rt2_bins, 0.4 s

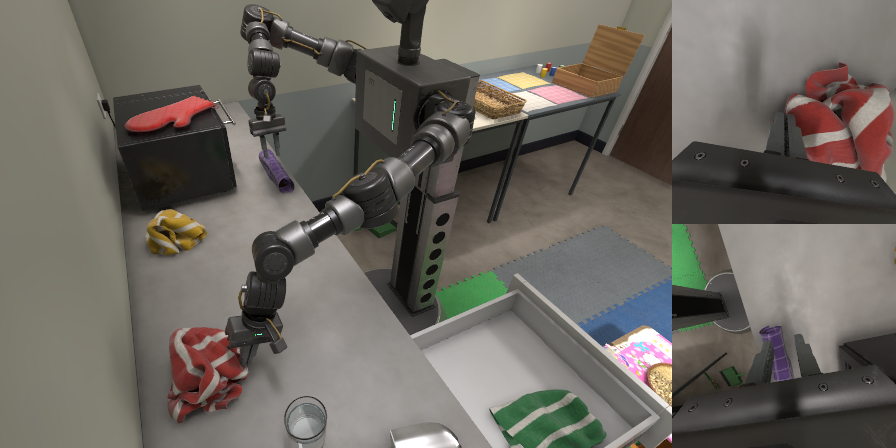R 451 -163 1082, 0 17 -98, 100 0 0, 30. L 732 468 936, 32 1 -95, 95 0 32, 3. Camera 766 1016 1739, -33 -70 -63, -90 43 0

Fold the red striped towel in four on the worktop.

0 128 128 128 128 128 128 186 119 120 171 128 128 128 255
